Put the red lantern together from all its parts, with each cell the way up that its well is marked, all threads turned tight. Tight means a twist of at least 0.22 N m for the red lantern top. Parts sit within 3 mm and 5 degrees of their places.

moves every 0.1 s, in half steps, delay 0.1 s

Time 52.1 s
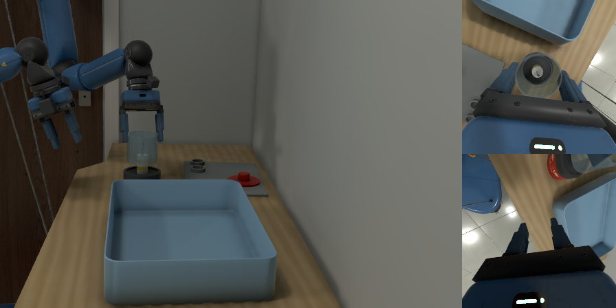C516 R407598610534594501594466497046e311567607 L450603636511594468406499465082e381569701

L500512500
hold
hold
hold
hold
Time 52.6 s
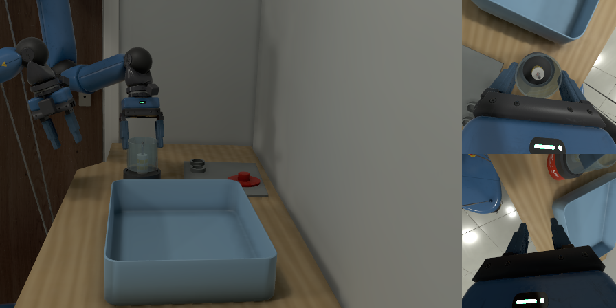C516 R407598610534594501594466497046e311567607 L450605636511594468406500465082e381569701

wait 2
L499506502
L499514502
L499516502
L500512500
L500506500
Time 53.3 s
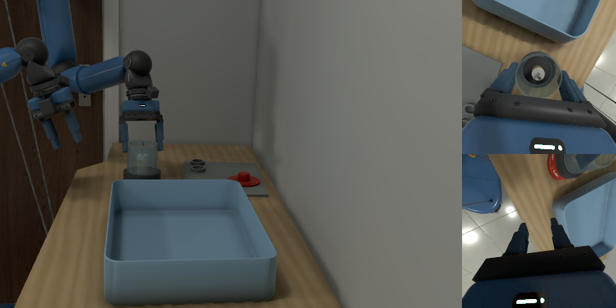C516 R407598610534594501594466497046e311567607 L450608636511594468406499465082e380569702

L498502499
hold
hold
hold
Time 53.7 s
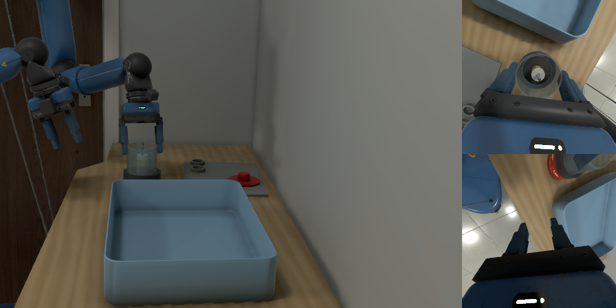C516 R407598610534594501594466497046e311567607 L450609636511594468406500465082e380569702

L500498500501500498512
hold
L500500500500500500500
hold
hold
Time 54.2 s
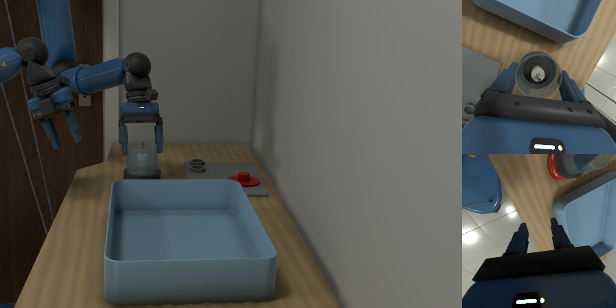C516 R407598610534594501594466497046e311567607 L450609636512594468406500465092e380569702

hold
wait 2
L500476500
L501452503500498500462
L506444506500492500500
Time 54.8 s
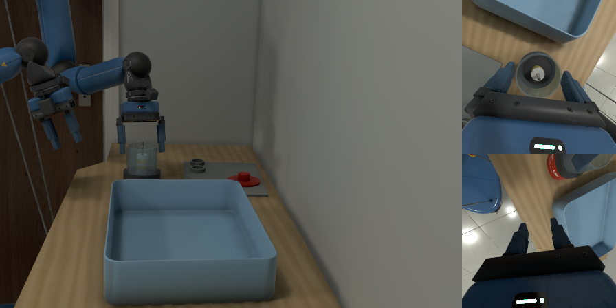C516 R407598610534594501594466497046e311567607 L450607636512594468406500465094e380569701

L518448513501484498500
L548460533500472496500
L576476552499462495500
L595494564496460495500
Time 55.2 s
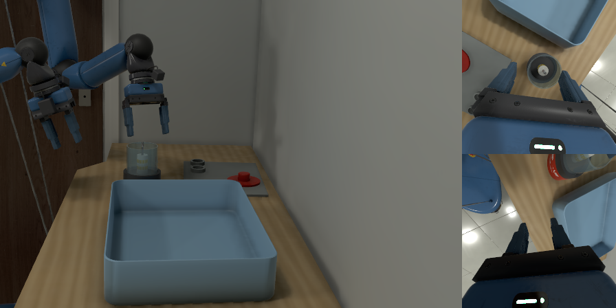C516 R407598610534594501594466497046e311567607 L455596640518594470412502453079e383568700

L603510569497462493500
L606520568495464492500
L605528565495466492500
L605532563495470492500
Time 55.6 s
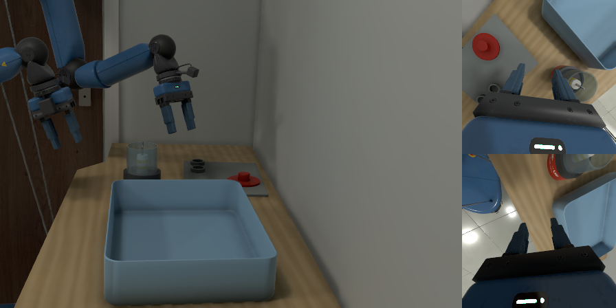C516 R408598610534594501594466497046e311567607 L480598656531591474431503427056e392566701

L603538561495472492500
L603542561494474494500
L601544558494476494500
L593544551494480494500
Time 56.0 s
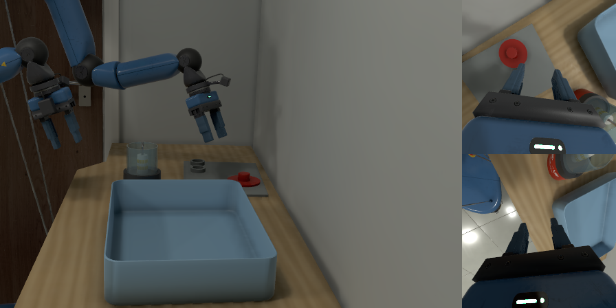C516 R407598610534594501594466497046e311567607 L501605668539589477446502416056e401564702

L581540544496484495500
L558528532499490495500
L535518519499494495500
L515510509
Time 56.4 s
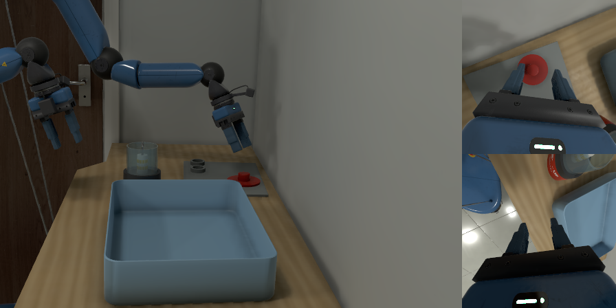C516 R408598610534594501594466497046e311567607 L518614678544587479457500410056e413558703

hold
L500498500500500500500
hold
hold
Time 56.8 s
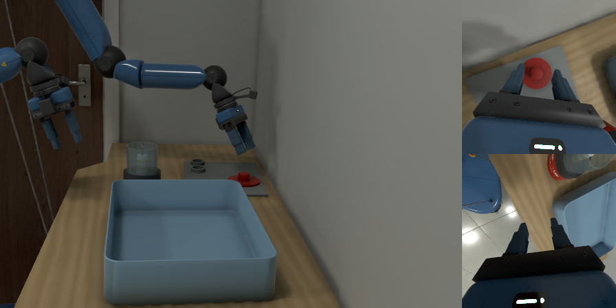C516 R407598610534594501594466497046e311567607 L520615679545587479458500409056e415557703

hold
hold
L498518499
L498540499
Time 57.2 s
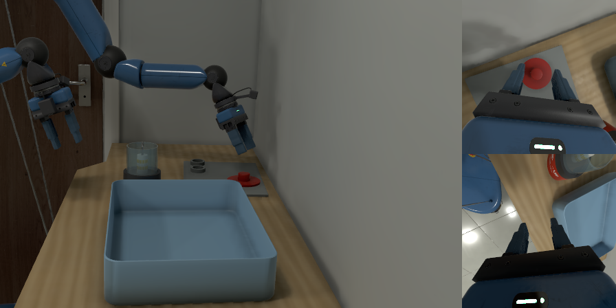C516 R407598610534594501594466497046e311567607 L521615679545587479458500409056e415557703

L500552500
L500558500
L500558500
L500550500
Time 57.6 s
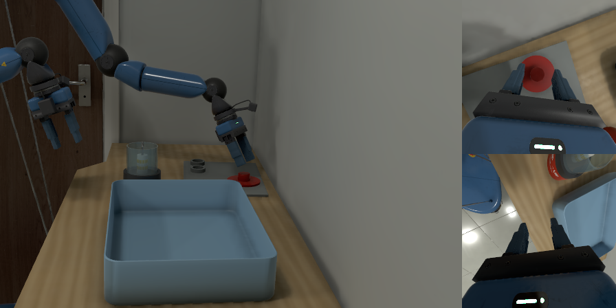C516 R407598610534594501594466497046e311567607 L520626679545587479458500409056e417556703

L499536502
L499524502
L500512500
hold
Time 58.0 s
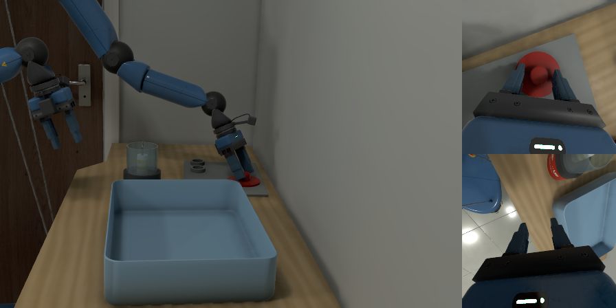C516 R408598610534594501594466497046e311567607 L521635679545587479458500409056e421554702

hold
L498498499500500500466
hold
hold
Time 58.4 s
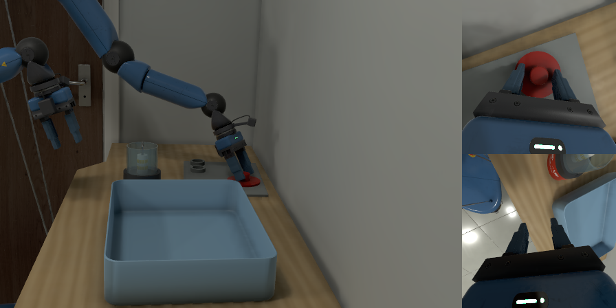C516 R407598610534594501594466497046e311567607 L520635679545587479458500409055e421554702

hold
hold
hold
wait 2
R500494500 L499496502
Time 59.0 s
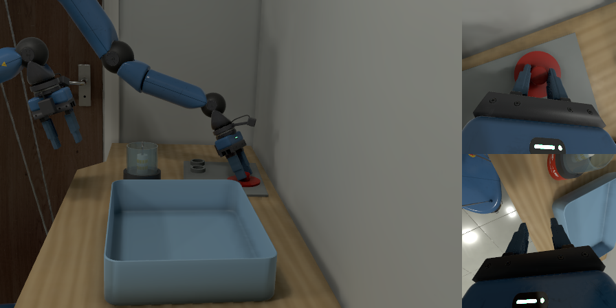C516 R407598610534594501594466497046e311567607 L520635679545587479458500409035e421554702

R500482500e500482500 L499482502e500482500
R500466500e500464500 L500466500e503462499
R497458501e500456500 L500456500e503456499
R497462501e498460499 L498460499e500460500
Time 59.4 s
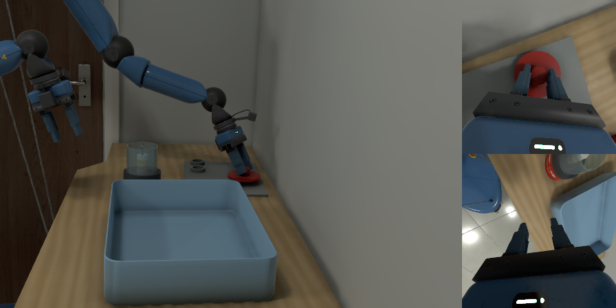C516 R408593610534594501594466497046e311563607 L521630679545587479458500409035e421550702

R500474500e500470500 L500472500e500470500
hold
hold
hold
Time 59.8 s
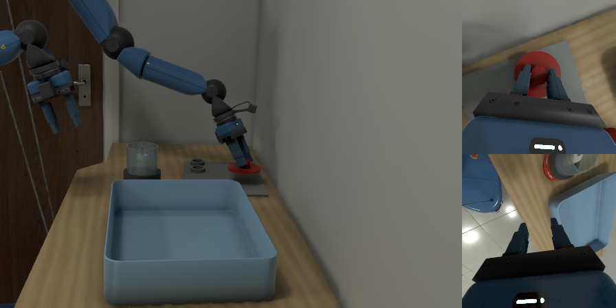C516 R407588610534594501594466497046e311557607 L520625679545587479458500409035e421544702

hold
hold
L485486491500504500500
L468472479502510501500
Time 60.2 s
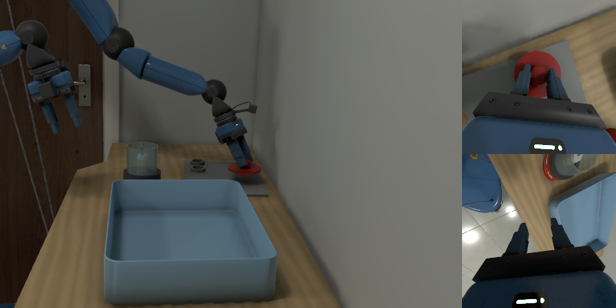C516 R408588610534594501594466497046e311557607 L519624678545587479457500410035e419545702

L450458463502520504500
L434448451502528504500
L423442445501536503500
L418438442501540503500
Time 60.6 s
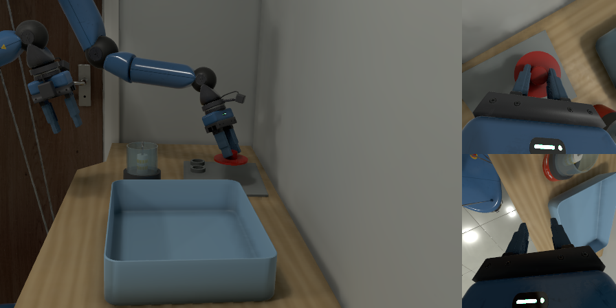C516 R408588610534594501594466497046e311557607 L508615670539588474443501418035e409551702

L418438439501542503500
L416444438499544502500
L414448437497544501500
L411452438496542500500
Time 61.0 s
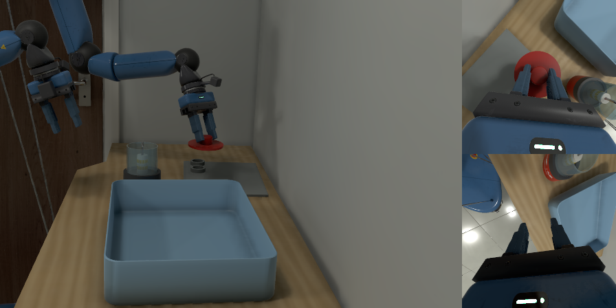C516 R408588610534594501594466497046e311557607 L489602657529588463420501440035e397555702

L415464443496538500500
L427476450496530500500
L447484464496520500500
L468492476497512501500
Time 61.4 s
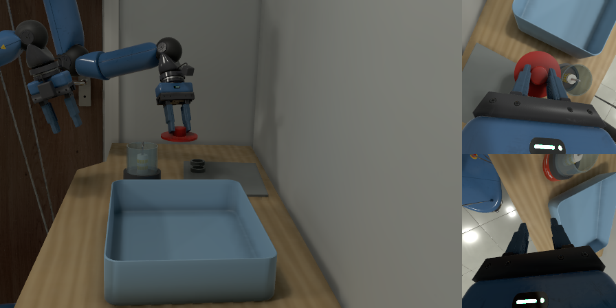C516 R407588610534594501594466497046e311557607 L472595645519587455408500462035e389558702

L484498488
hold
hold
hold
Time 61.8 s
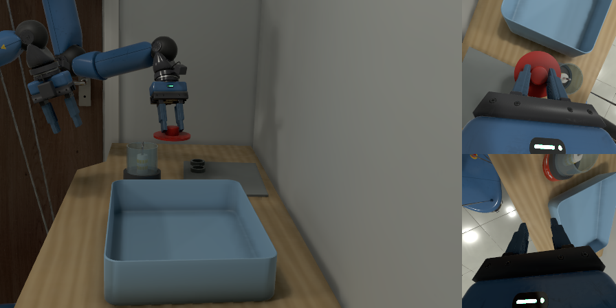C516 R408588610534594501594466497046e311557607 L469594643517587453406499465035e387558702

hold
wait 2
L485500494
L466500487
L450502482499500497500
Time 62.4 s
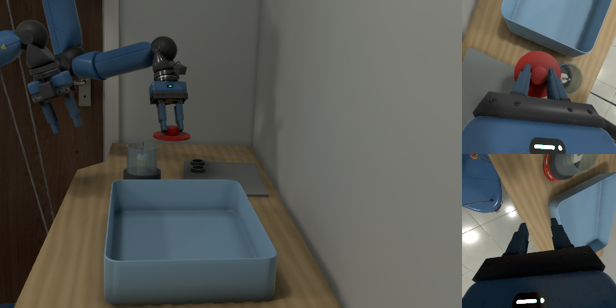C516 R408588610534594501594466497046e311557607 L466594642517587453406500465035e384559703

L439502478
L441502479
L450502482
L464502486
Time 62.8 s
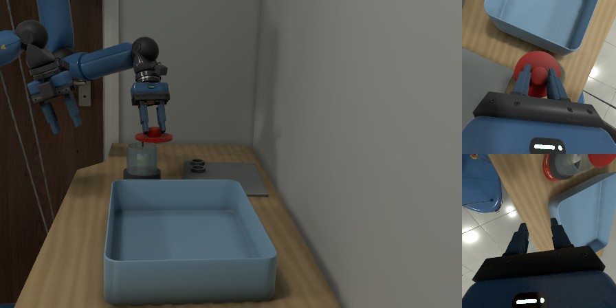C516 R407588610534594501594466497046e311557607 L454595637518586453406501465035e376560706

L478502489
R500500500 L490508497
L497514501
L500514500
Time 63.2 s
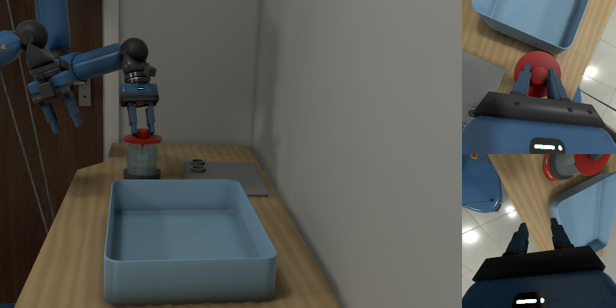C516 R408588610534594501594466497046e311557607 L450596636518586453406500465035e374560707

L500510500
L500506500
L500502500
hold
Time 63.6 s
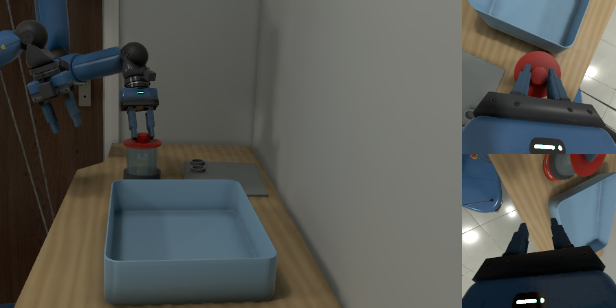C516 R407588610534594501594466497046e311557607 L450599636518586453406500465035e373560707

hold
hold
L500498500500502500514
hold
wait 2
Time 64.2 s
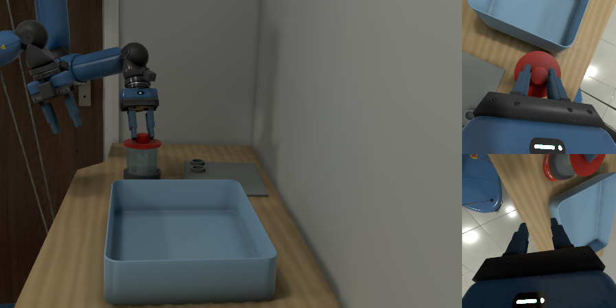C516 R407588610534594501594466497046e311557607 L450599636517586453406500466035e374560707

hold
hold
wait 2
L500502500514492508500
L499502502531482518500
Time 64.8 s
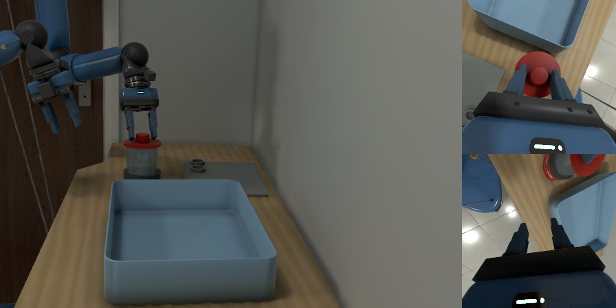C516 R407588610534594501594466497046e311557607 L450598636517586453406500466049e374560707

L498506503546474528500
L498508503554470530500
L499506502545476522500
L498502503531484514474
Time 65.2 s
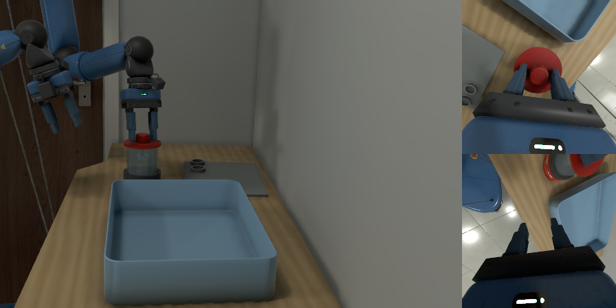C516 R407588610534594501594466497046e311557607 L450600636505599489415498447049e389556693

L498500503518492506500
hold
L498500503500500500500
L499500502
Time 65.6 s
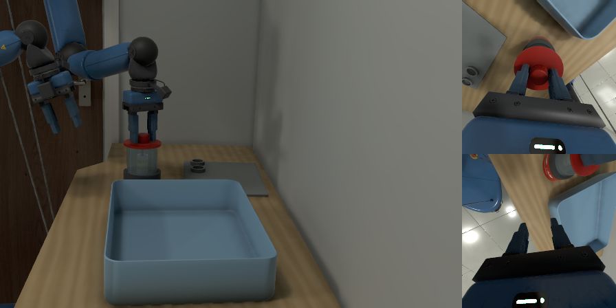C516 R408588610534594501594466497046e311557607 L449600637501600500418501442036e391555690

hold
hold
hold
hold
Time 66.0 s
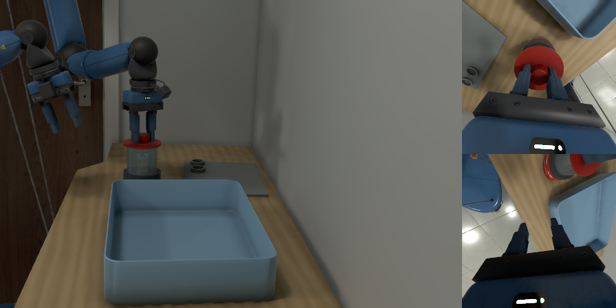C516 R408588610534594501594466497046e311557607 L449600637501600500418501442035e391555690

L499502502500546500500
L499502502500592500500
L499502502500606500500
L499502502500608500500
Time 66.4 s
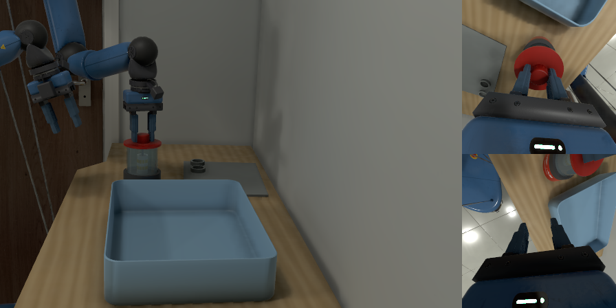C516 R407588610534594501594466497046e311557607 L449600637501600500404501473035e391555690

L500502500500610500500
L502502501500610500500
L502502501500608500500
L502502501500608500500
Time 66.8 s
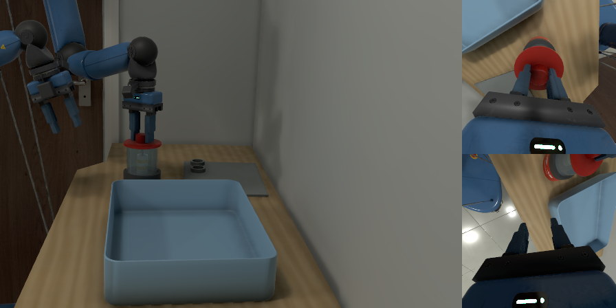C516 R407588610534594501594466497046e311557607 L449600637500600499422501562035e391555690

L502502501500610500500
L502502501500610500500
L502502501500608500500
L503502499500608500500
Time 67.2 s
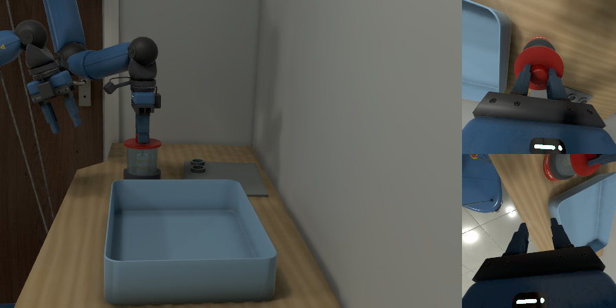C516 R407588610534594501594466497046e311557607 L449600637500600499484501599035e391555690

L503502499500610500500
L503502499500608500500
L501502498500608500500
L501502498500608500500
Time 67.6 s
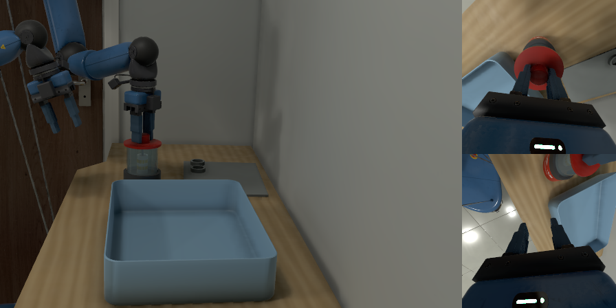C516 R407588610534594501594466497046e311557607 L449600637499600500570501571035e391555690

L501502498500608500500
L501502498500610500500
L501502498500610500500
L499502497500608500500
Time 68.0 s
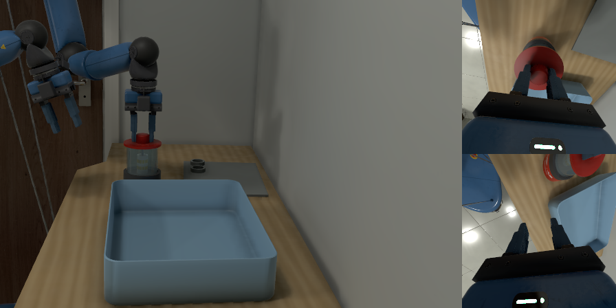C516 R407588610534594501594466497046e311557607 L449600637499600500600501495035e391555690

L499502497500608500500
L499502497500610500500
L499504497500610500500
L499504497500610500500
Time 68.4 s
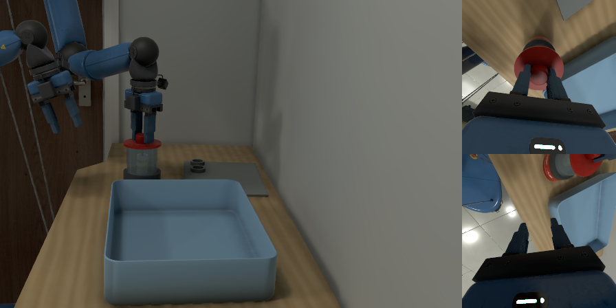C516 R407588610534594501594466497046e311557607 L449600637500600501564501423035e391555690

L498504499500610500500
L498504499500608500500
L498504499500608500500
L498504499499602502510
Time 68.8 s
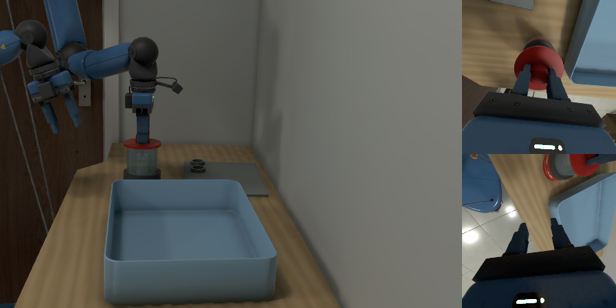C516 R407588610534594501594466497046e311557607 L450600637501600501486501401035e391555690

L497502501499564502508
hold
hold
hold
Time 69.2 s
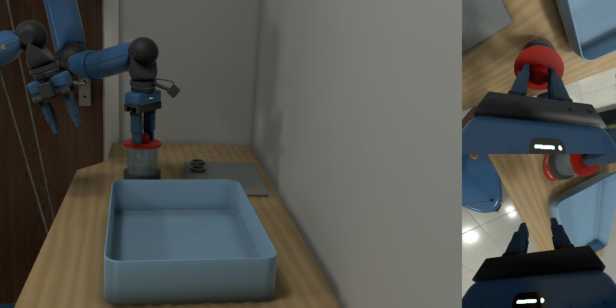C516 R407588610534594501594466497046e311557607 L449601637500600500449500414043e391555690

L500500500
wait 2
L501498498500454500500
L500498500500408500500
L500498500500394500500
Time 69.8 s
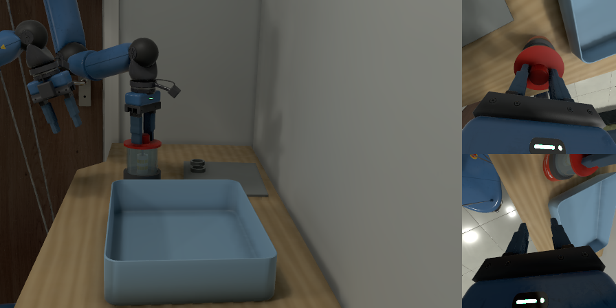C516 R407588610534594501594466497046e311557607 L449601637500600500463500407043e391555690

L500500500501394498500
L500500500501394498500
L498500499500394500500
L500498500500392500500
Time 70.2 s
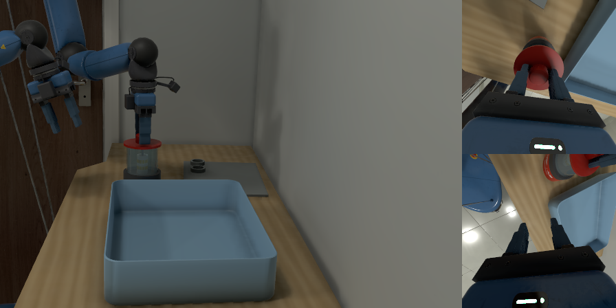C516 R407588610534594501594466497046e311557607 L449601637500600500551500414043e391555690

L500498500500392500500
L500500500500394500500
L500500500500392500500
L500500500500392500500
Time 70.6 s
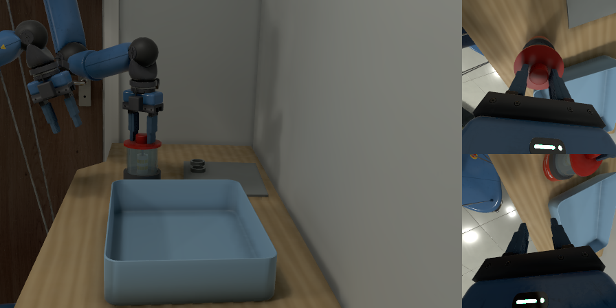C516 R407588610534594501594466497046e311557607 L449601637500600501595500470043e391555690

L500500500500394500500
L500500500500394500500
L500498500500392500500
L500498500500392500500
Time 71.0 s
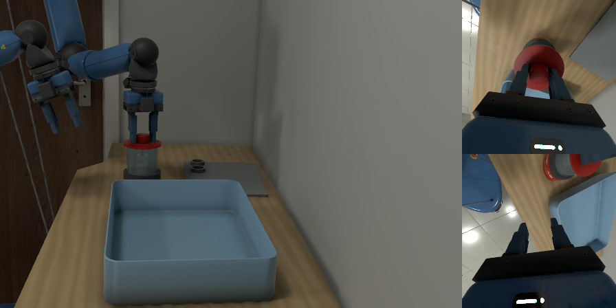C516 R407588610534594501594466497046e311557607 L449601637500600500581500558043e391555690

L500500500498394499500
L500500500498394499500
L499500502500392500500
L499500502500392500500
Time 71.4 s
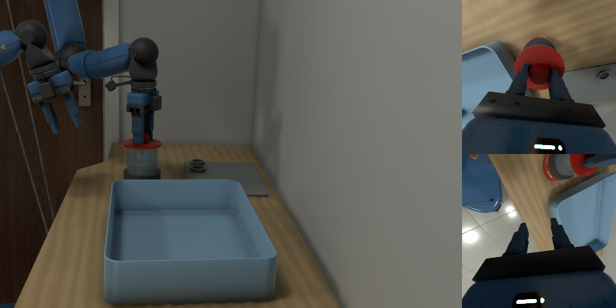C516 R407588610534594501594466497046e311557607 L449601637500600500512500599043e391555690

L498500499500394500500
L498500499500394500500
L500500500500392500500
L500500500500392500500
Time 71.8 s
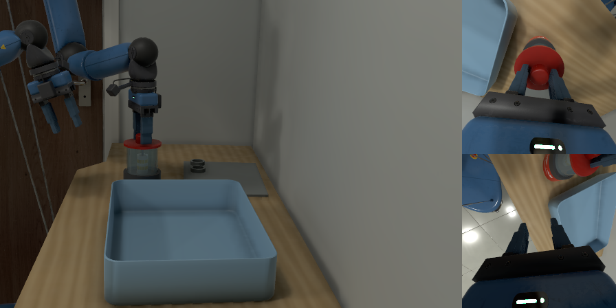C516 R407588610534594501594466497046e311557607 L449601637500600500443500582043e391555690

L500498500500394500500
L500498500500394500500
L500500500498400499479
L500500500498438499500
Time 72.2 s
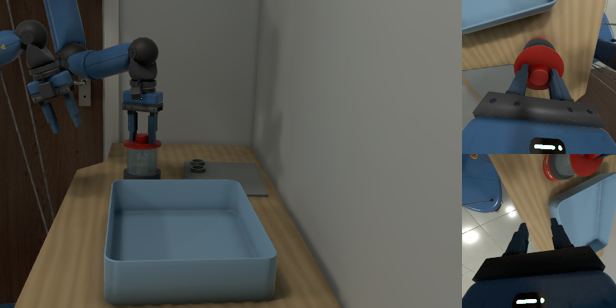C516 R407588610534594501594466497046e311557607 L449601637500600500401500514043e391555690

L500500500500480500500
hold
hold
hold
L500500500500546500500
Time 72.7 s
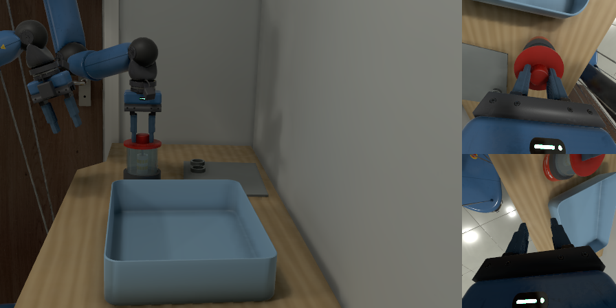C516 R407588610534594501594466497046e311557607 L449601637500600500401500486035e391555690

L500500500500592500500
L500502500500606500500
L500502500500606500500
L500502500500606500500
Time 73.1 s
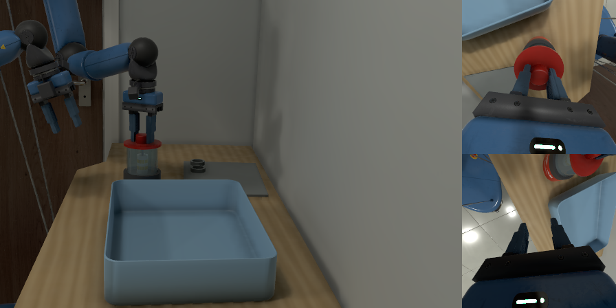C516 R407588610534594501594466497046e311557607 L449601637500600499409500540035e391555690

L500502500500608500500
L502502501500608500500
L502502501500606500500
L500502500500606500500
